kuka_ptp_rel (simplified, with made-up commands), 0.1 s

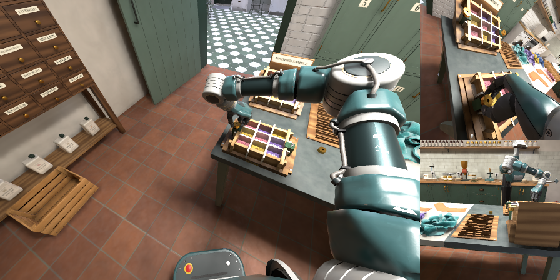R joints 100 30 -114 91 74 -99 137, 577 -171 92, -1 -1 -100, 22 -98 0, 21, tips 17 28 124, 24 65 126, 6 64 125, -10 43 55, -22 42 51. Torso joints 640. Base. Camera 130 -10 556, 62 -6 -78, -10 -99 0

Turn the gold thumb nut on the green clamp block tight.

PTP_REL {A1 0.97, A2 0.06, A3 -1.37, A4 0.89, A5 -0.26, A6 1.45, A7 -1.18}
GRIP(22.1)
SET_thumb({thumb_x 0.0, thumb_y -3.7, thumb_z 0.6})
SET_index({index_x 0.5, index_y 2.0, index_z 0.5})
SET_middle({middle_x -0.1, middle_y 1.5, middle_z 0.5})
